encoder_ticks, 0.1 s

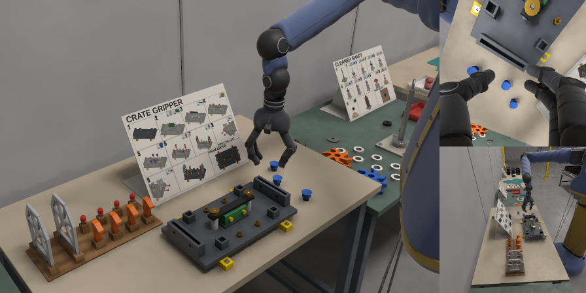R joints 89 69 -112 127 -71 -15 147, 521 -405 154, 2 0 -100, 100 -1 2, 53, tips 0 -43 177, 15 33 178, -15 33 178. Torso joints 920. Base. Camera 273 826 919, 27 -82 -50, -95 -32 1
3056,2830,771,3495,1243,1872,3717,53,0,-43,177,15,33,178,-15,33,178,920,0,0,2048

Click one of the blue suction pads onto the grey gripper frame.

3066,2853,752,3489,1257,1870,3685,47,0,-42,177,15,30,178,-15,31,178,919,0,0,2048
